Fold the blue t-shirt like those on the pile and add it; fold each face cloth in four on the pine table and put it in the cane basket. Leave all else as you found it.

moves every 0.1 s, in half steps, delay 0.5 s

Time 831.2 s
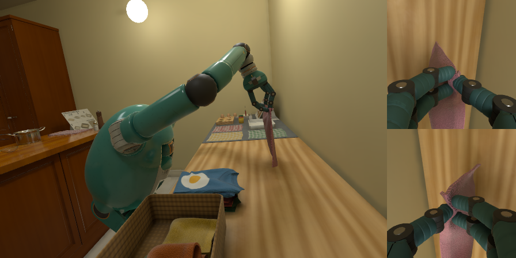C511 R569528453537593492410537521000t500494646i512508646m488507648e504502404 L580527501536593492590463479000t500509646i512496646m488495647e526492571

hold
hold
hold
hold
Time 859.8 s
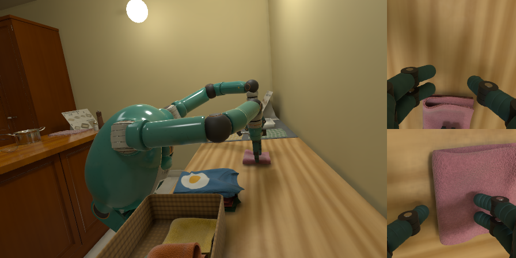C511 R562588480505599515532484594051t500465645i512533647m488534647e514535413 L576565531500600500597500477036t500527645i512474647m488474647e526507587

R500502500
R500504500
R500506500
R500506500
R502504501
R502504501
Ri500501499
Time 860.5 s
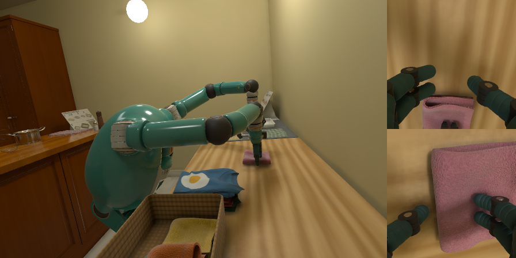C511 R562589480505599515532484594051t500465645i512533647m488534647e514535413 L576565531500600500597500477036t500527645i512474647m488474647e526507587

hold
R500502500
hold
Rt500504500i500497500m500496500
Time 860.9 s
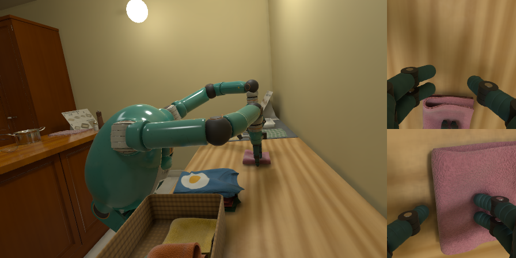C511 R562590480505599515532484594051t500465645i512533647m488534647e514536413 L576565531500600500597500477036t500527645i512474647m488474647e526507587

Rt500505500i500496501m500495500
Rt500505500i500496501
Rt500505500i500496500m500495500
Rt500505500i500495500m500495500
Rt500505500i500495500m500495500
Rt500505500i500495500m500495500
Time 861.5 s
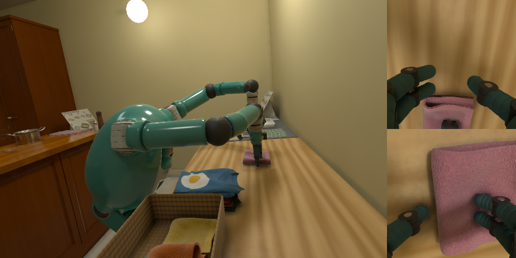C511 R562590481505599515532484593049t500467646i512533646m488533646e514536413 L576565531500600500597500477036t500527645i512474647m488474647e526507587

R500504500t500505500i500495500m500495500
Rt500505500i500495500m500495500
Rt500505500i500495500m500495500
Rt500505500i500495500m500495500
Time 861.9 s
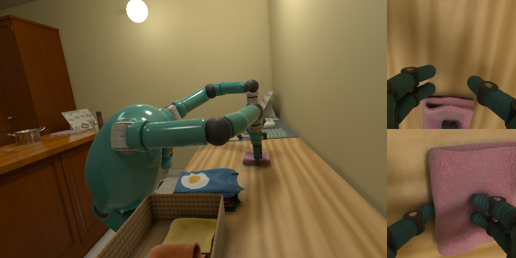C511 R562590481505599516532484593039t500473646i512529647m488529647e514536413 L576565531500600500597500477036t500527645i512474647m488474647e526507587

Rt500505500i500494500m500494500
Rt500505500i500494500m500494500
Rt500505500i500494500m500494500
Rt500506500i500494500m500493500
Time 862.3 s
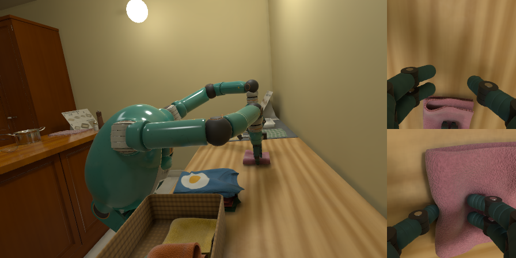C511 R562590481505599516532484593029t500478646i512525647m488525647e514536413 L576565531500600500597500477036t500527645i512474647m488474647e526507587

Rt500506499i500493499m500493499
Rt500506499i500493499m500492499
Rt500507499i500492499m500492499
Rt500504499i500497499m500497499
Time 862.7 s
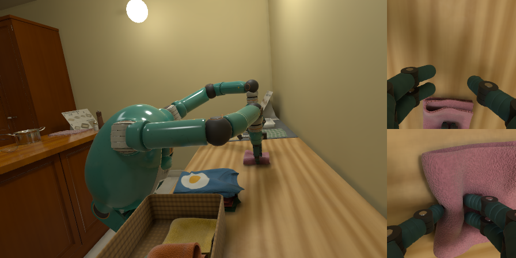C511 R562590481505599516532484593021t500483646i512521647m488522647e514536413 L576565531500600500597500477036t500527645i512474647m488474647e526507587

Rt500508497i500493498m500492498
Rt500514493i500487495m500487495
R499504497t500518491i500484494m500483494
hold
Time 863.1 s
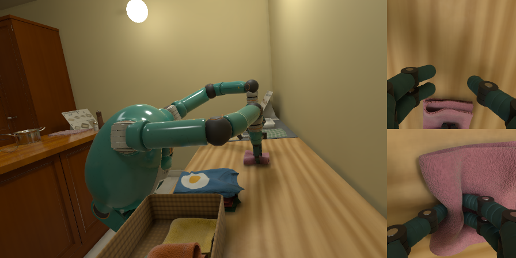C511 R562590481505599516532483593013t500488647i512518648m488518648e514536413 L576565531500600500597500477036t500527645i512474647m488474647e526507587

hold
hold
hold
hold
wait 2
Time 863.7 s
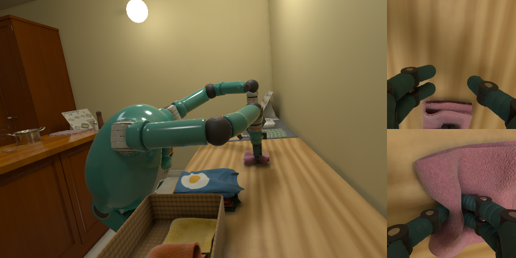C511 R562590481505599516532484593009t500490645i512516646m488516647e514536413 L576565531500600500597500477036t500527645i512474647m488474647e526507587

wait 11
R499490502 L499498502
R500474504 L496496505
R502462505 L493496506
R502456505497498501500 L492496507
R500452504 L492494507
R499450502500500500500 L494494508
R499446497501502498500 L491494509
R499440493500504500500 L491494509
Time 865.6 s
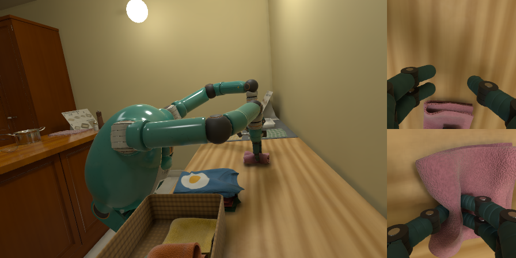C511 R563585481505599515532484594008t500490645i512515646m488515647e514533414 L575564532499600500597500477036t500527645i512474647m488474647e525507588

R497436488502504501500 L491494509
R496436480503504499500e493462486 L491494509
R495440476501504498500 L489492510
R494448473500506500500 L488492512
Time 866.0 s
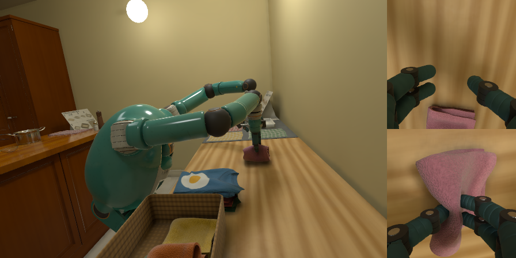C511 R563574481505599514532485594008t500490645i512515646m488515647e514528416 L573563534500600500597500477036t500527645i512474647m488474647e523507590

R493456466502512501500 L488492512
R491466457503520499500 L488492512
R488468444503522499500 L487490514
R488470433502522501500 L487490514501500498500
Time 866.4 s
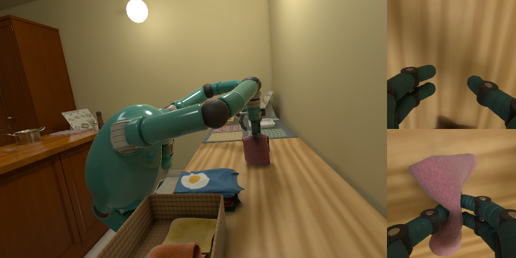C511 R562560477506599515534484592008t500490645i512515646m488515647e512520413 L571561536500600500597500477036t500527645i512474647m488474647e521506592

R486472424500524500500 L486490516
R486476415501524498500e464488433 L486490516
R485482412503524499500e459492431 L486490516
R483488411503526499500e457494435 L485490513
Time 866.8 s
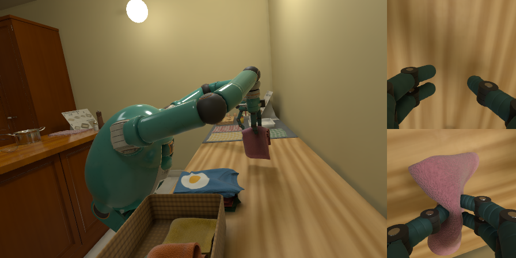C511 R560552468508598516546482587008t500490645i512514646m488515647e509517405 L568559539500600500597500477036t500527645i512474647m488474647e519506595

R483494416500526500500 L487492514
R484496418500524500500 L487492514
R484500418501524498500 L487492514
R484500418501526498500 L490490513
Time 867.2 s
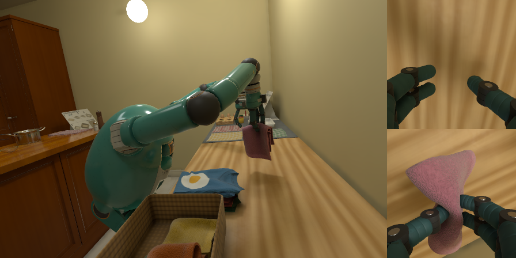C511 R557546450512598515560480577007t500490645i512514646m488515647e502515391 L565557543501600500597499477036t500527645i512474647m488474647e516506599

R483498420500526500500 L491492511
R481500419500524500500 L490492513
R482500417501524498500e449494462 L488492512
R483500420501524498500 L489492510
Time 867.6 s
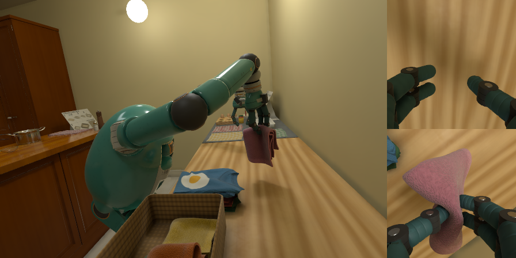C511 R554546431516598513574479564007t500490645i512514646m488515647e492515378 L562555546500600500597500477036t500527645i512474647m488474647e513506601

R481498421500524500500 L491494511
R482500424500524500500 L491494511
R482498424501524498500 L491494511
R479500425501524498500 L489492510
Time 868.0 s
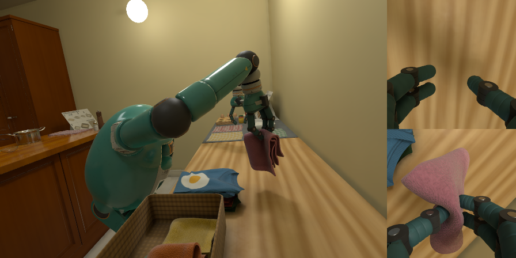C511 R550546413519598510584478549007t500490645i512514646m488515647e481515368 L560553548500600500597500477036t500527645i512474647m488474647e510507604

R477500428501524498500 L489492510
R478500431500526500500 L491492511
R480502432498526499500 L491492511
R479506434499526497500 L491494511
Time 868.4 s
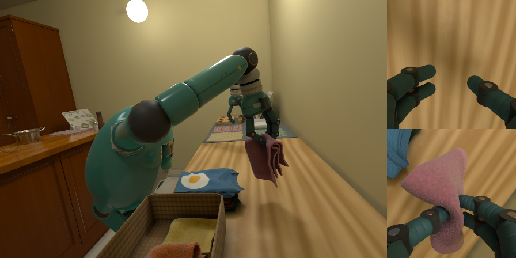C511 R546545396522597507592477533007t500490645i512514646m488515647e470516362 L558552551500600500597500477036t500527645i512474647m488474647e508507606

R478508437501524498500 L491494511
R479508440500524500500e462492492 L491494509
R481510445500524500500 L491494509
R481510450501522498500 L491494509
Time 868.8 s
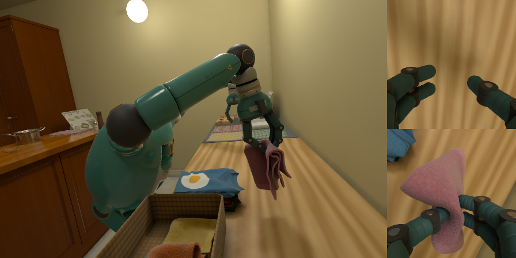C511 R540546378524597502596476513007t500491645i512514646m488515647e461516358 L555550553500600500597500477036t500527645i512474647m488474647e506507607

R480512456498520499500 L492494507
R480514462498518499500 L495496506
R476518471500516500500 L495496506
R472522479500514500500 L495496506
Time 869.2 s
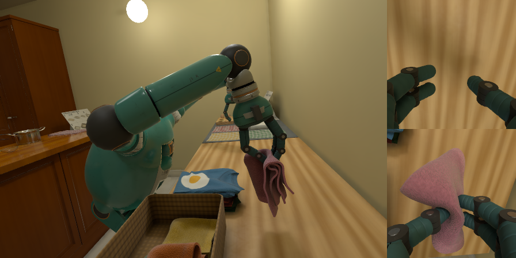C511 R536547367525597499597475498007t500491645i512514646m488515647e452515355 L553549555500600500597500477036t500527645i512474647m488474647e504508609

R471524482500512500500 L496498505
R472522485500510500500 L496498505
R484512493
R496504500
